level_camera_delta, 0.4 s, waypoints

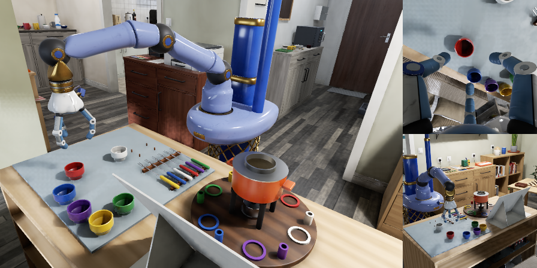R -375 372 703, 2 100 1, 82 -1 -58, 75, tips 0 -46 147, 39 23 146, -39 23 147. Base. Camera 531, 2 44 90, 100 -6 0

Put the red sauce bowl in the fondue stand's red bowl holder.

R486587503500499501499t500500500i500500500m500500499
